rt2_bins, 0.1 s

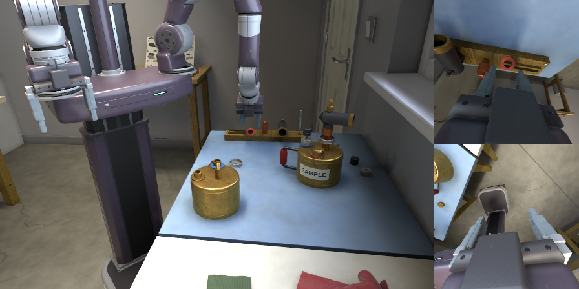R 289 -220 272, 0 0 -100, 0 -100 0, 94. L 193 405 70, -30 31 -90, -73 -69 0, 46. Base. Camera 997 -320 486, -74 52 -42, 59 80 -5

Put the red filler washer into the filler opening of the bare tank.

0 128 128 128 128 128 128 0 128 128 125 128 128 128 130 128 128 128
